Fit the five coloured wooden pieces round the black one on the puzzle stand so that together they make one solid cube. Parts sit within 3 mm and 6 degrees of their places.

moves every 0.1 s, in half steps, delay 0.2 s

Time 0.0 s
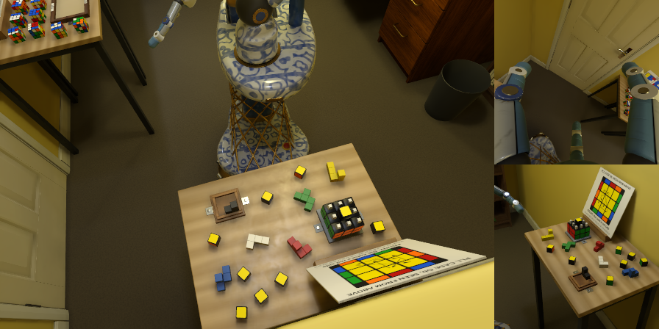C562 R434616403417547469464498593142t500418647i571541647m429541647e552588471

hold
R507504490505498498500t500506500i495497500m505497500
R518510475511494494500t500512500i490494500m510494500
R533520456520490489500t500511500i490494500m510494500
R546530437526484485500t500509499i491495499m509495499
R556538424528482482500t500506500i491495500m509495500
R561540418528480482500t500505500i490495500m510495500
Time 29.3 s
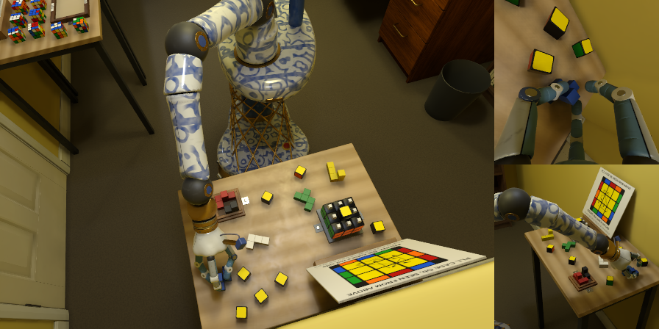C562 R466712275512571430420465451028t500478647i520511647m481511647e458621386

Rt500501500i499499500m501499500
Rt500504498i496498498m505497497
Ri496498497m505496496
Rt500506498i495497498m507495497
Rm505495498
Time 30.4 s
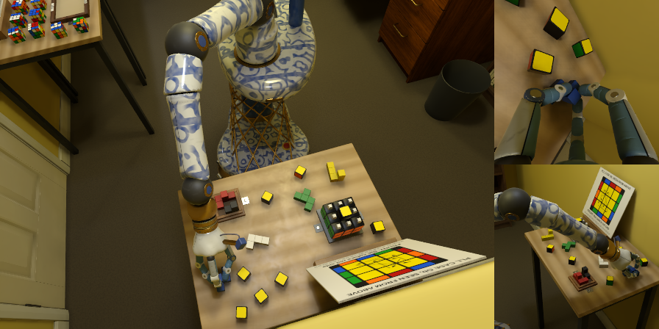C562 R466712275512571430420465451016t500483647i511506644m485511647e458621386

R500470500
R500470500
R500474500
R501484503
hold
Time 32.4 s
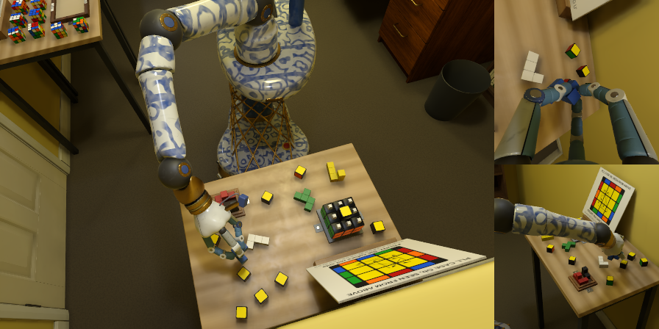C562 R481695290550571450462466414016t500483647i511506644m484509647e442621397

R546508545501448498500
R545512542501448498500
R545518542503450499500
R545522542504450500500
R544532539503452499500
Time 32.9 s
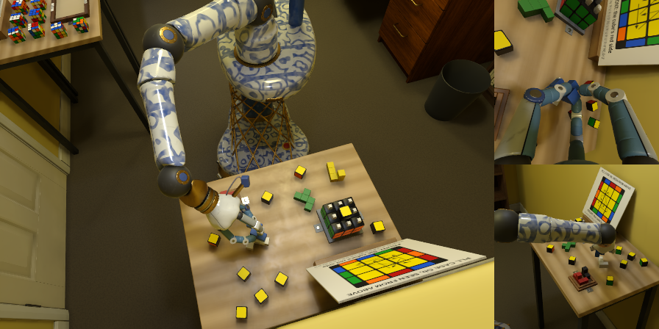C562 R493696303567571478503467406017t500483647i511506644m484509647e442629394

R540540533503458499500
R527542523502470501500
R514540513502484501500
R506532507500494500500
R501522503
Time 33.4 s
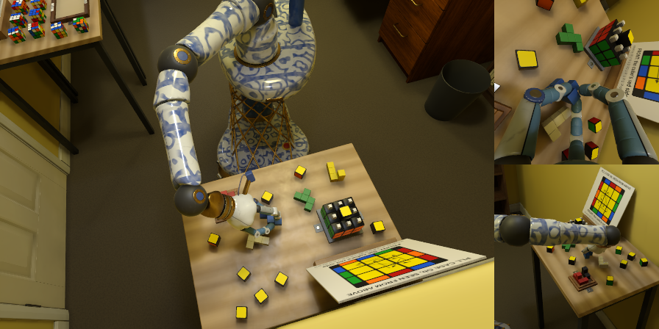C562 R503705313571571506539469413017t500483647i511506644m484509647e449638386

R500516500
R500514500m505494497
R500510500
R500506500
R500504500
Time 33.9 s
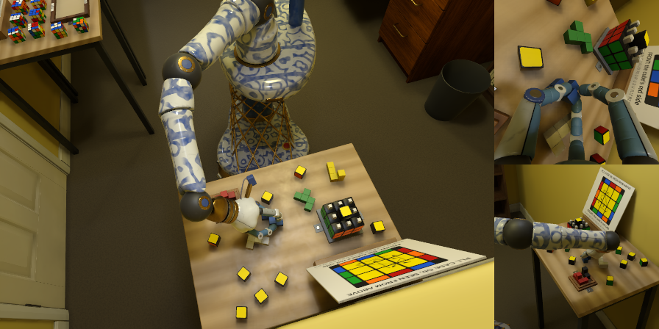C562 R503711313570571508541469414017t500483647i511506644m484509647e450641385

hold
hold
Rt500503499m502497499
Rt500500499m499500500
Rt500499500i501501500m499500500
Rt500498500i502501500m498500500
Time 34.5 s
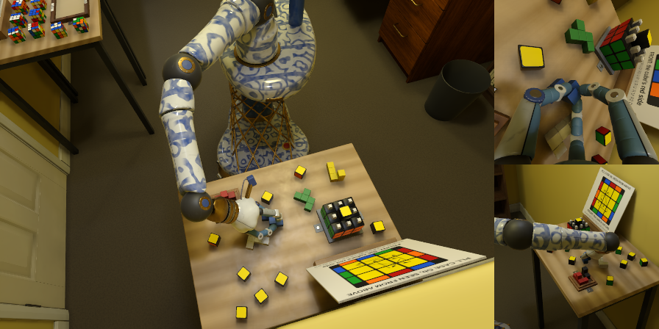C562 R503712314570571508541469414016t500483647i511506644m485510647e450642385

Rt500498500i503502500m498500500
R500498500t500497500i503502500m497501500
Rt500493500i506504501m495502500
Rt500493500i507504502m496502500
R500500500t500495500m498501500
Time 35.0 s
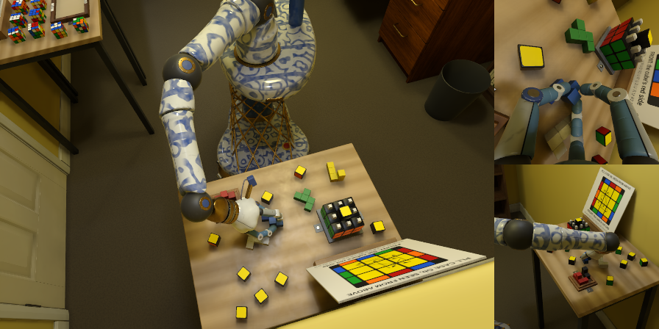C562 R503712313570571508541469414022t500480647i514507644m482511647e450642385

hold
Ri502501501
hold
R498498499e498506499
R496492500t500497501i501501500e495504502
R494482499t500498501
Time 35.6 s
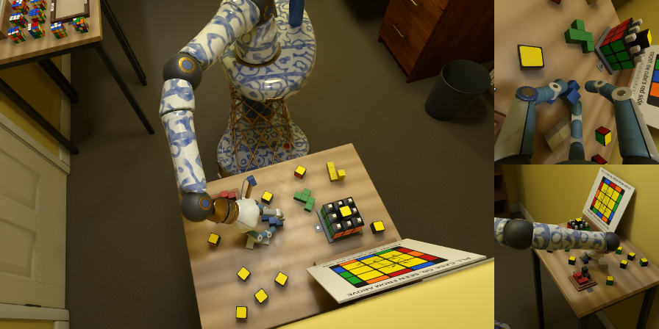C562 R503712313570571508541469414032t500476646i521512646m479512647e450642385

R491472500t500500501
R489470500t500502500
R489468500
R494474499
R498486499
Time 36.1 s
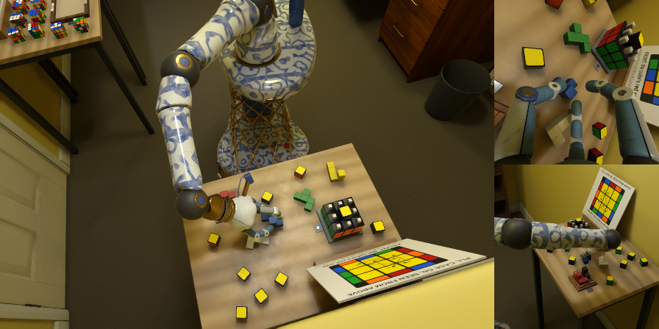C562 R501707313570571508541469414034t500474647i521512647m479512647e449640386

hold
hold
hold
R499494502500508504500t500495500i505503500m495503500
R500490504500520511500t500489500i509505500m490505500
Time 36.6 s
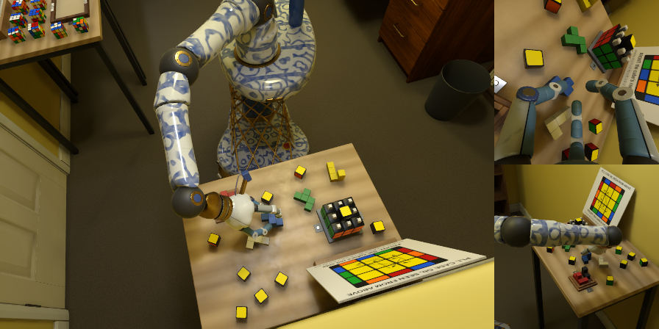C562 R501704313570571508541469414034t500475647i521512647m479512647e449638386

R500486509500534515500t500489500i510505500m490506500
R500488511499546517500i507504500m493504500
R498490514497554516500
R499492517495558515500i501501500
R500494515492558512500
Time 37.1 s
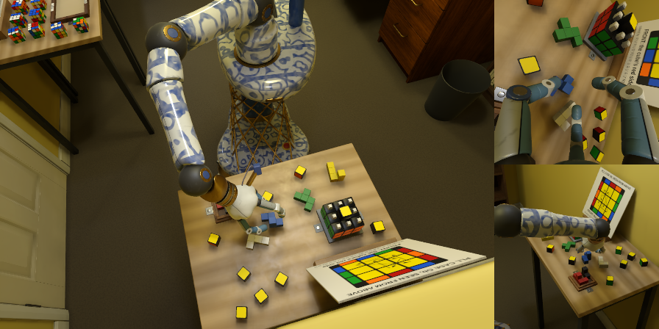C562 R500702314561578489519472406056t500464647i531518647m469518647e444626393

R502496514490558509500
R502498514486560502500
R502500514483560499500
R501500513481558494500
R501500512478556490500
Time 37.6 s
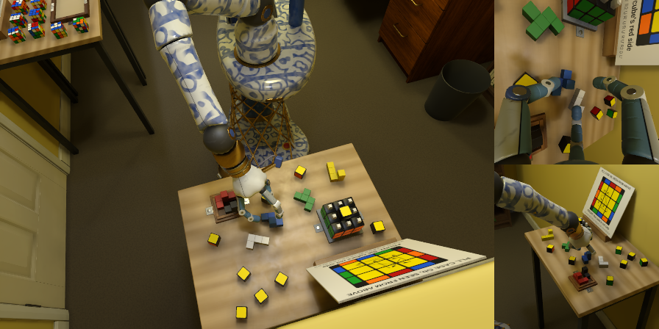C562 R500701317540579455471464411058t500463647i532518647m468519647e449602404

R501502512475554487500
R501506512473552486500
R500508511472548483500
R500510511471542482500
R499512508476532485500e494542464
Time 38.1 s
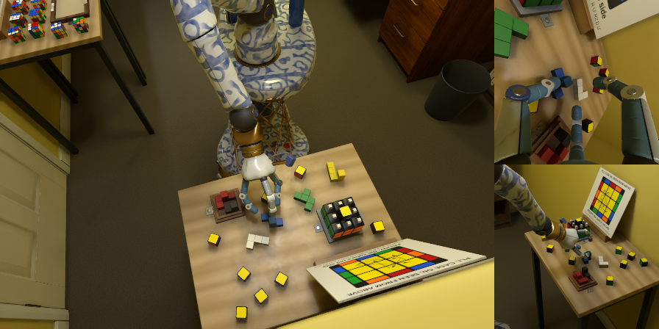C562 R500702320519564425430455444058t500463647i532518647m468519647e461593403

R500512504483520490500
R502508501492510494500
R500504500496504498500
hold
hold
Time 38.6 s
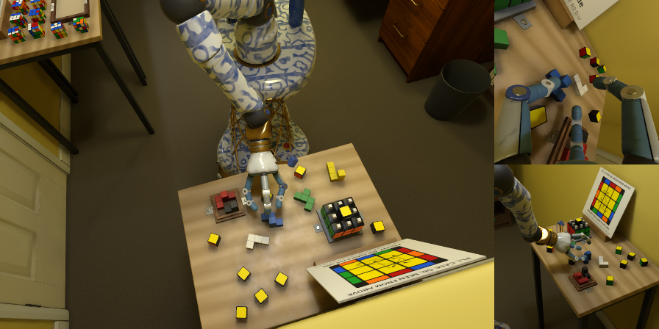C562 R499704321508550414416457467058t500463647i532518647m468519647e460601396

R501508498
R501520498
R501532498
R501538498
R502536495
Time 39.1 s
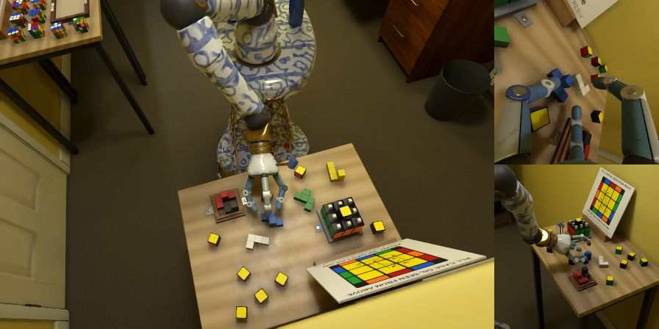C562 R499707321507550414416457468058t500463647i532518647m468519647e459604395

R501530487
R501522487
R501514492
hold
R500502500
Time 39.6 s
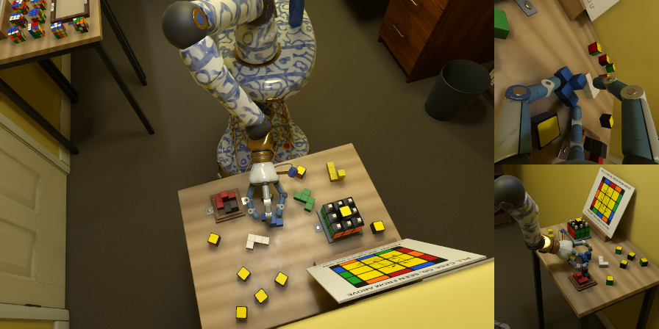C562 R500715318507550414416457468058t500463647i532518647m468519647e459612390

Rt500503500i498498500m503498500
Rt500505500i496497500m505497500
Rt500506500i496497500
Rt500505500i496498500m505497500
Rt500505500i495498500m504498500
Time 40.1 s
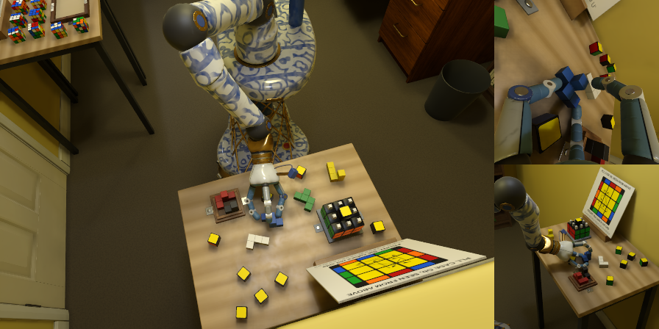C562 R500715318507550414416457468051t500467647i529517647m471517647e459613389

Rt500501499i498500499m502499499
hold
Ri501500500m501498499
Rt500501500
hold
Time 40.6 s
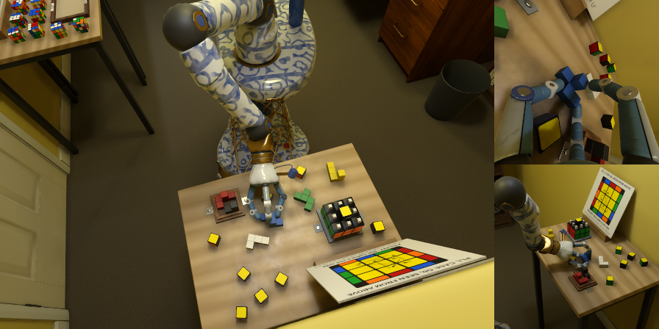C562 R500715318507550414416457468045t500469646i525515646m474516647e459613389

hold
R500492500
R500484500
R500478500496500498500
R499474502492500499500
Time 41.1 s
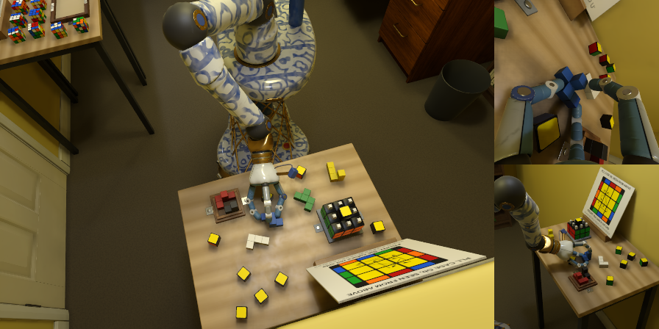C562 R500714318507550414416457468045t500469647i526515646m474516647e459612390

R499474502487500499500
R500476504480500500500
R500478504477500498500
R499476506472500499500m500499500
R499476506472500499500
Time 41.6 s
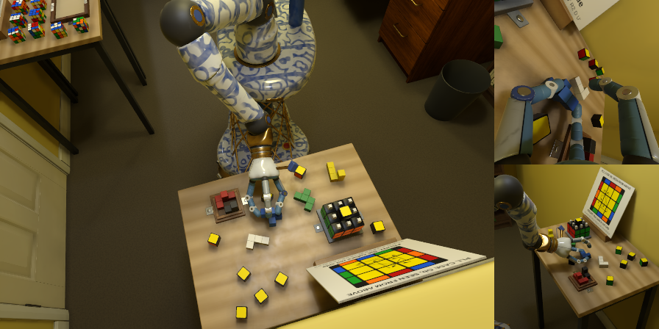C562 R500708319508540409416454472045t500469647i526515646m474516647e458611391

R500478504475500497500
R501482503478500499500
R501486503481500498500
R499488502485500500500
R499490502489500500500
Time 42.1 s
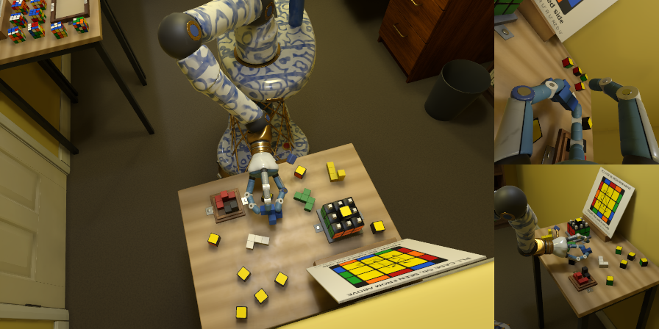C562 R500701320508520402415451483046t500469647i526515646m473516647e455618389

R499494502494500499500
hold
R500498500
hold
hold
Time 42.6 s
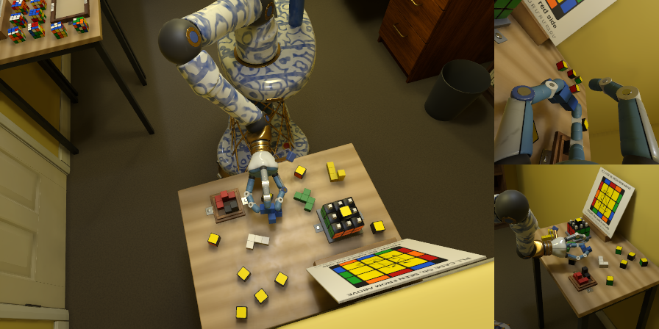C562 R499700320508513401414450486046t500469647i526515646m473516647e454621388

hold
R497490501504504500500t500504499i496498499m505497499
R493482501511508500500m506496498
R488478501522516501500t500505498i495497498
R484478502530522500500t500506499m505495498
R480480504536528498500e525424533
R476482505538530497500t500505499
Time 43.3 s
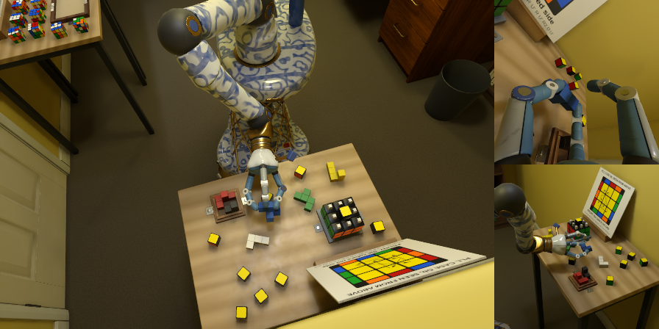C562 R498697320503521402414451487041t500470646i523513645m475516646e455614391

R473484506540530494500m504494498
R473486506541530492500
R472488505542532490500
R472490505541532488500
R472490505540532485500
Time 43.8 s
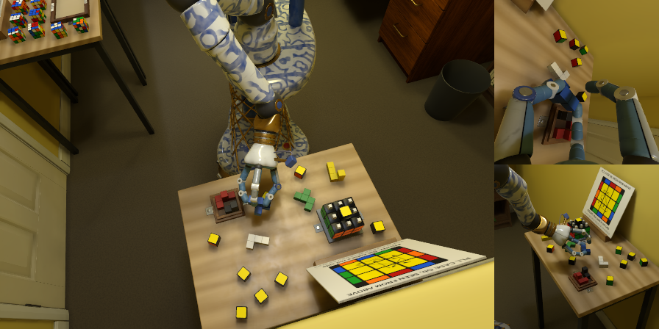C562 R491694322480552417410457494039t500471647i521512644m475516646e463595400

R470492504539532482500e516478518
R471494502537530481500e499494508
R468496503536530479500e483506499
R467498505535532476500e470518493
R467500505535532476500
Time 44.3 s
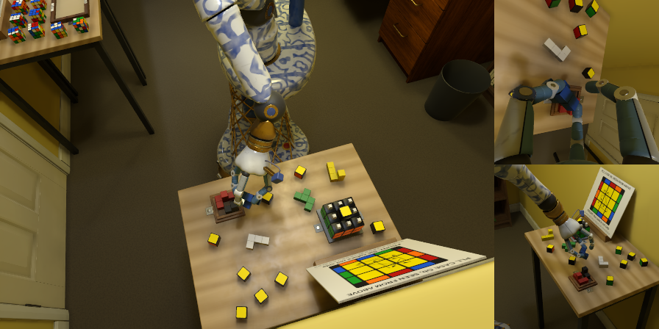C562 R483692323470580447405469506039t500471647i521512644m475516646e469587406

R469502506534530473500
R469502506532530473500
R466502507529530469500
R467504505527530468500m503493498
R465506504525530468500
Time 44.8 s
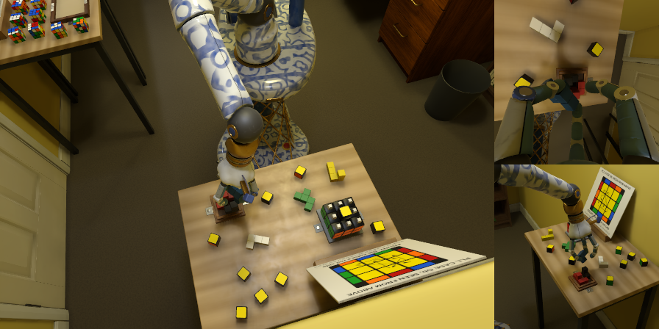C562 R475692325480596481405485526039t500471647i521512644m475516646e460594403

R465508504524530467500
R464508506522530466500
R466510507520530465500
R464514506516530463500
R467516505515528463500e454568499
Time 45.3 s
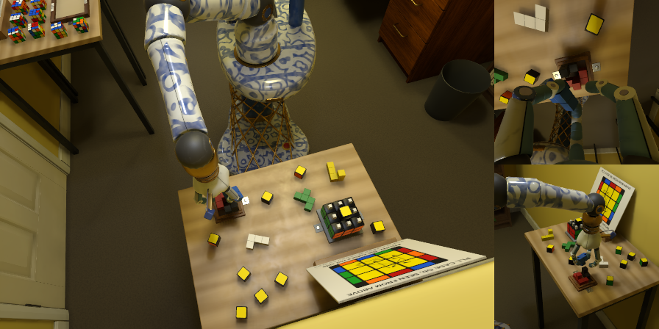C562 R467694327508600506413504550040t500471647i521512644m474515646e449607399

R469520506513526466500e450578504
R474522504510524472500e455578508
R482524505507516479500
R489522504503508488500
R496514500500504496500
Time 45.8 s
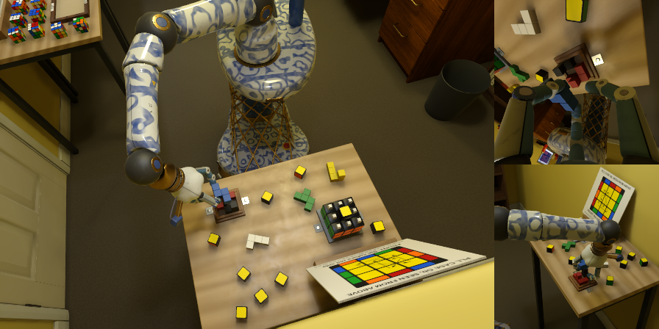C562 R460698328540591513432520571040t500471647i521512644m474515646e437625400

hold
R500500500500500500500
hold
hold
R502506496500498496500m505495498
R503512493499498493500
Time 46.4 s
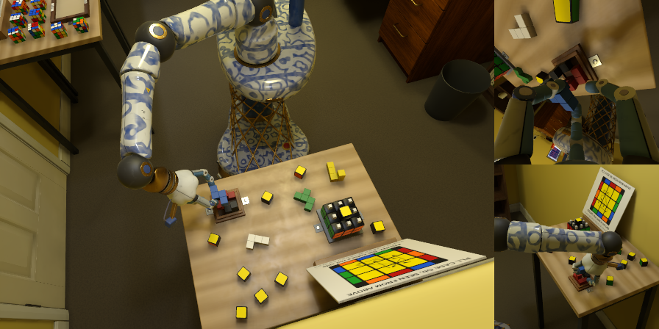C562 R458701328545588512436522574040t500471647i521512644m474515646e435630400

R502512495
R501508498499500497500
R500506500
R500508500
R501512503
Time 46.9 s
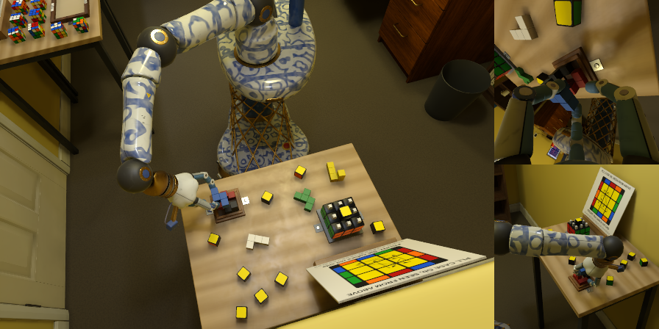C562 R459703327549587512437525573040t500471647i521512644m474515646e435633399

R500514504
R499516506
R498514504
R499510502
hold
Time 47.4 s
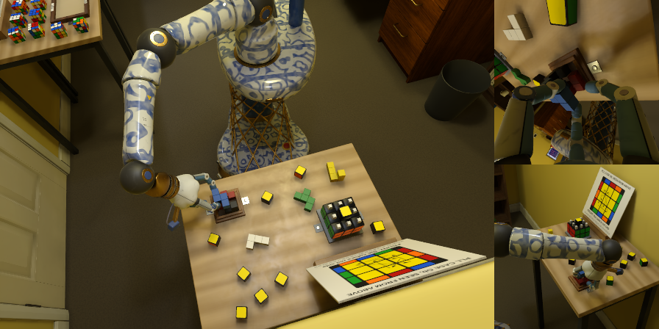C562 R459707328549587512437525573039t500471647i521512644m474515646e434634399

hold
hold
R500500500503500499500
R500502500
R502502501503500499500
R504502502
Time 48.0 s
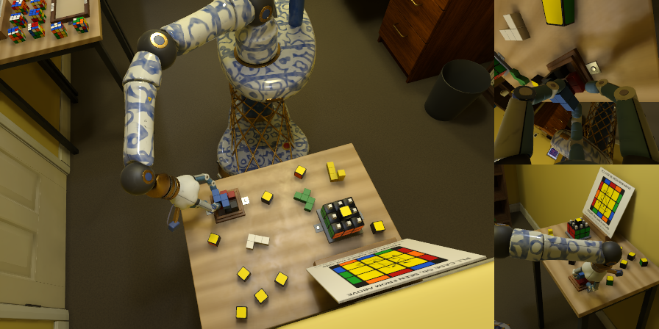C562 R459708328549586513437525573039t500471647i521512644m474515646e434635399

R504500502
R504500502
R504502502
R502504501
R498506499
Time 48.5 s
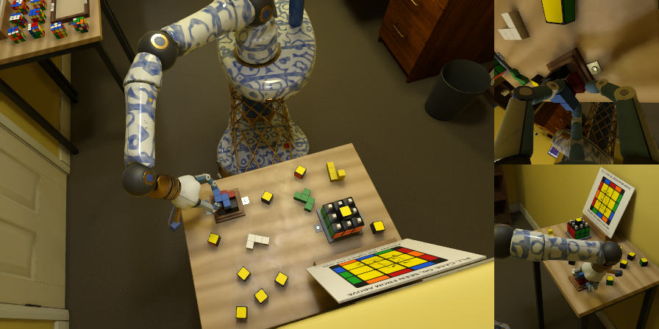C562 R460708329549586514437524574039t500471647i521512644m474515646e435635399

R497506501
R498510499
R500514500
R500518500
R500516500
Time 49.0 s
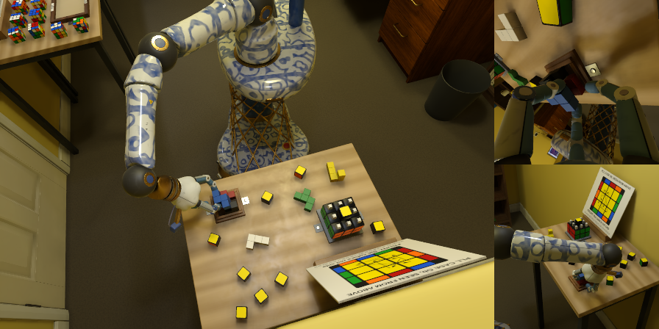C562 R459710328549586514437524574039t500471647i521512644m474515646e435636398

R500512500
R500506500
R500502500
hold
hold
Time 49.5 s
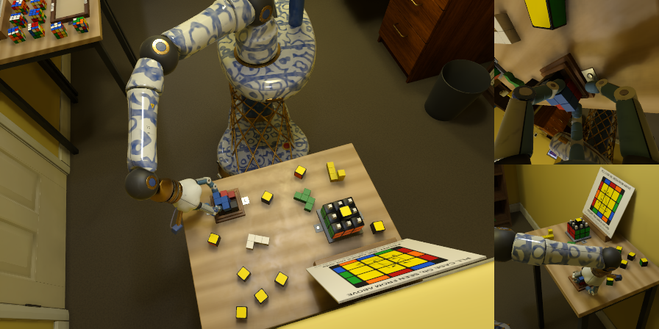C562 R459713328549586514437524574039t500471647i521512644m474516646e435638398

R501498498499500506500
R501496498497500512500
R503494499497498516500
R502492501497498516500
R503492499497500516500
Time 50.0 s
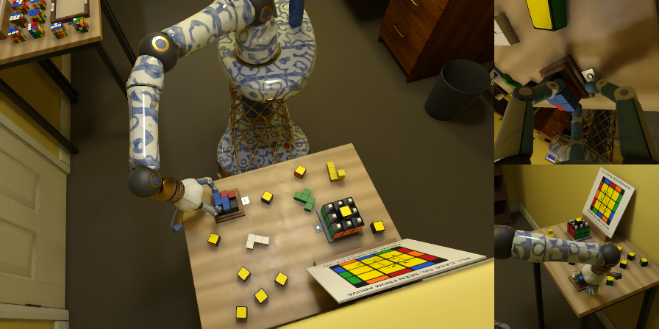C562 R459713328545589513435522573039t500471647i521512644m474516646e435636398

R501494498498500514500
R501498498498500510500
R500502500
R500504500
R500506500
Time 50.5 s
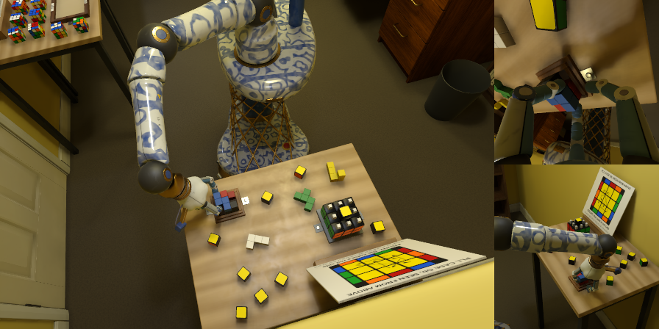C562 R459712328534594511433516572039t500471647i521512644m474516646e436630399

hold
hold
R500500500
R498500499499502502500
hold
hold
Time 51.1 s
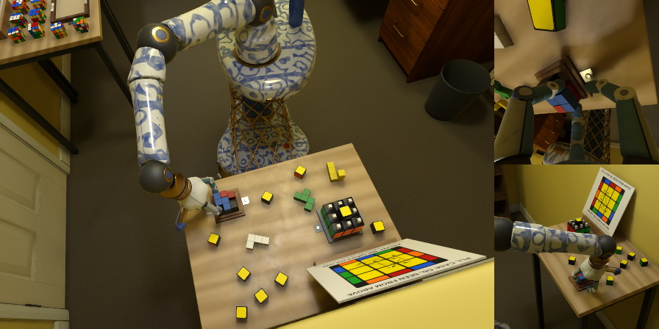C562 R459713328534594511433516572039t500471647i521512644m474516646e436630399

R500500500
hold
Rm503495499
Rt500501500m501498500
R498500499t500499500m499500500
Rt500498500i501501500m499501500
R500500500t500498500i502501500m498501500
Rt500498500i503502500m498501500
Rt500496500i504502500m497502500
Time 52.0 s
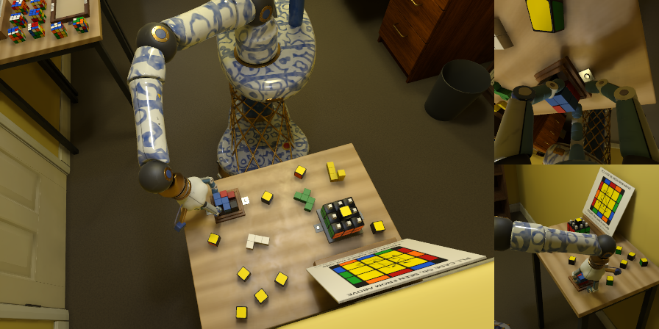C562 R459713328533594510433516573043t500469647i522512644m473517647e436630399

Ri505503501m498501500
Ri505503502
Ri505503502
hold
hold
R500498500
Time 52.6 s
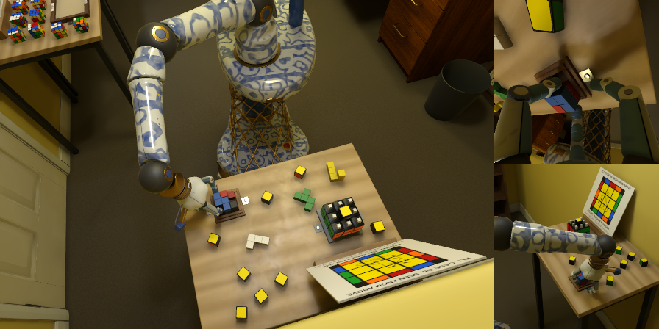C562 R459713328533594510433516573052t500465647i528516646m470518647e436630399

R500492500i501501500m499499500
R498486499
R496478500
R494470499
R496462500
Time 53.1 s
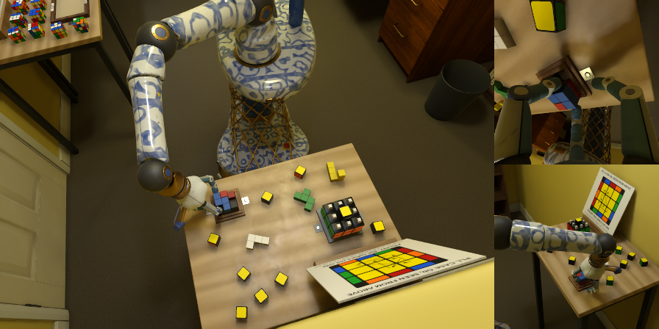C562 R459711328533594510433516573054t500465647i530518646m470517647e436629399

R496456498
R498458499
R498466499
R500480500
hold
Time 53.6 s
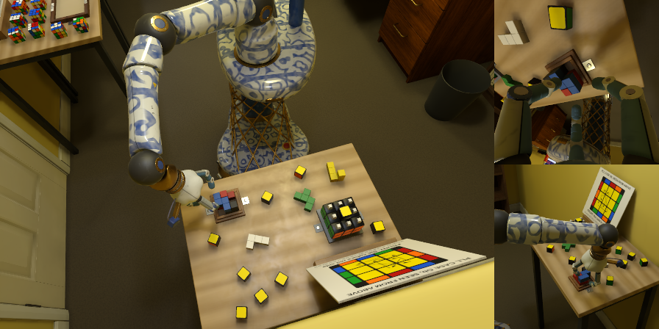C562 R458701327533594510433516573054t500465647i530518647m470517647e437625400

hold
hold
R515492505494494499500t500498500i501501500m499501500
R533484508484484502500
R561480514473472506500
R588484520468464508500i501500500
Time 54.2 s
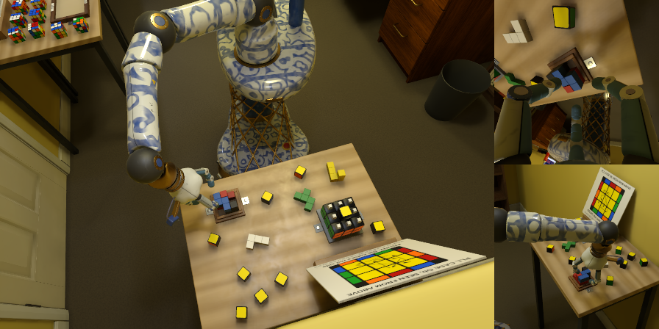C562 R459699328533594509432517572055t500465647i531518647m469517647e437623401

R603488524465460509500
R607490526463460510500
R608492524464460512500
R609494525465458515500
R612498524466458518500
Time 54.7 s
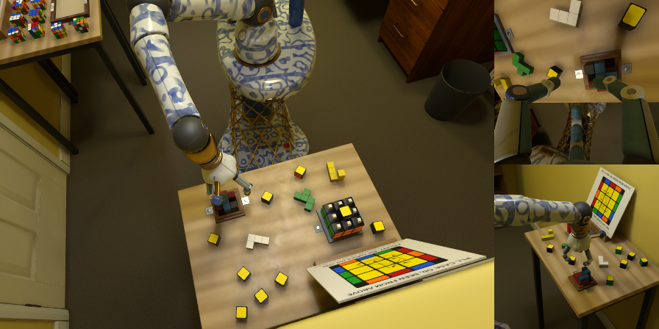C562 R480696332526596491413527541057t500463647i532518647m469518647e436610410

R609500525468460518500
R609502525469462519500
R610504523469462521500
R610504523470462524500
R610506523471462526500e606464473
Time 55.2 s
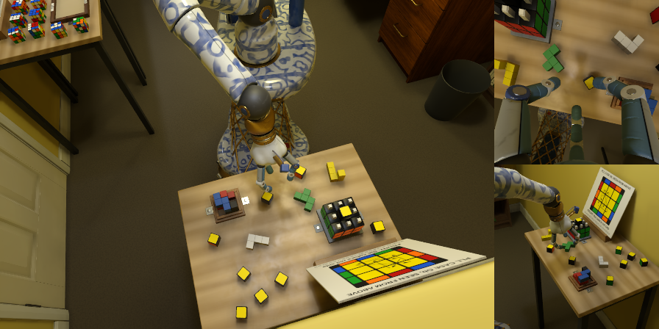C562 R509695339518594470402518499057t500463647i532518647m469518647e451595409

R608510522473464527500e595488464
R608514522472464529500e588508454
R605520521472466529500e587522447
R596526516474470528500e588534445
R569530511482478520500e569536454
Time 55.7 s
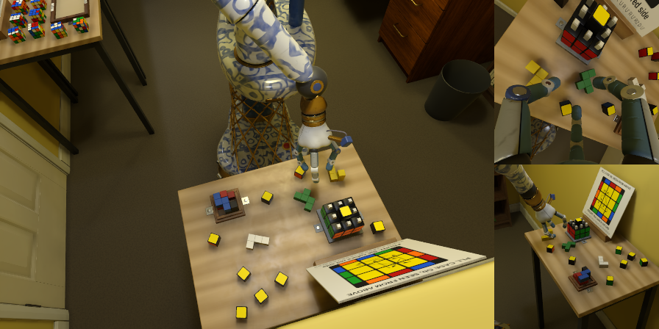C562 R537698345510586451407490464057t500463647i532518647m469518647e477588401

R541530507490486513500
R516520503495494506500
hold
hold
hold
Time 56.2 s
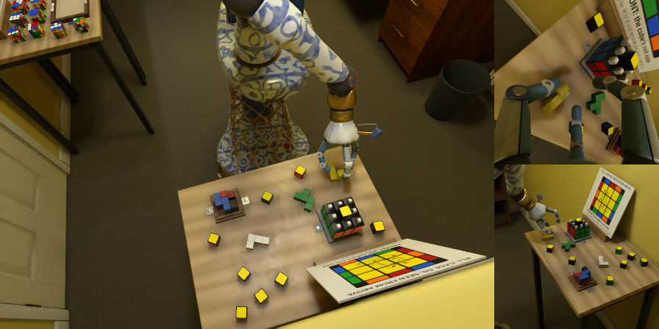C562 R553704347506580440418470452057t500463647i532518647m469518647e493596391

hold
R498508499
R498520499
R496530498
R498536499498500499500
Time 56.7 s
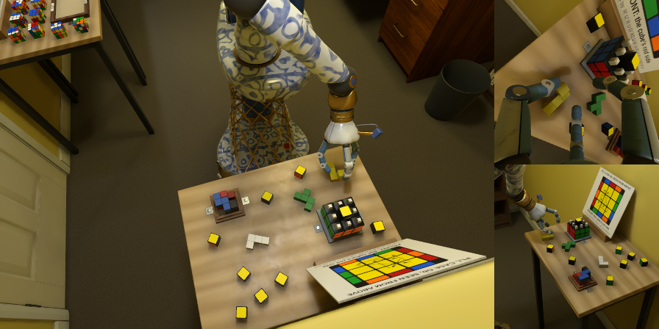C562 R552705347506580440418470452057t500463647i532518647m469518647e493596391

R499534497
R501530494
R499522493
R498516495
R501508498
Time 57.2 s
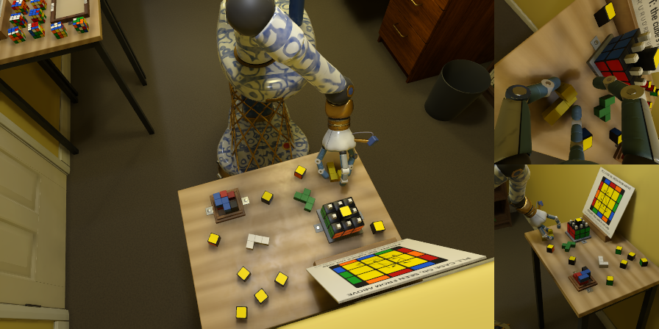C562 R552713346506579439418470452057t500463647i532518647m469518647e494603386

hold
hold
Rt500503500i498499500m503498500
Rt500505500i496498500m505497500
Rt500505500
Rt500505500i496498500m505497500
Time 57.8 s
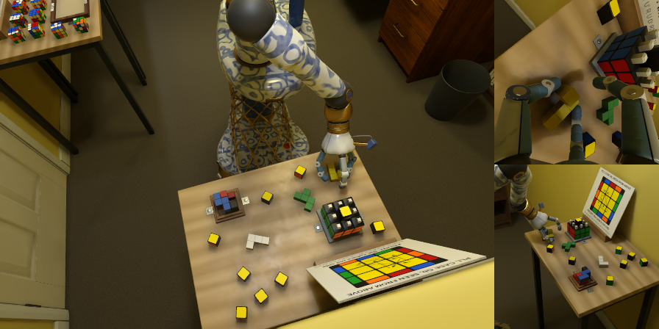C562 R552716346506579439418470452056t500464647i532518647m469518647e495605385

Rt500504500i496498500
Rt500501500i499499500m501499500
Rm502499499
hold
Rt500501499
Rm500498499
